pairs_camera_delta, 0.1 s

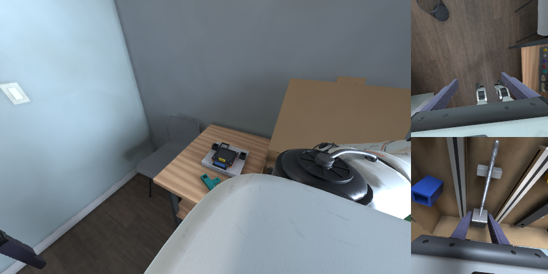R 352 193 710, -50 52 69, -48 49 -72, 47. L -402 309 251, 0 82 57, 50 -49 72, 128. Base. Head -60 34. Camera 589, 0 -82 -57

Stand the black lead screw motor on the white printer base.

R: position x=+0 y=+0 z=+0 rotation rx=+0.0 ry=+0.1 rz=+0.0 grip=-17 | base forward=+0 left=+0 turn_left=+0.0 | head pan=+0.1 tilt=+0.0
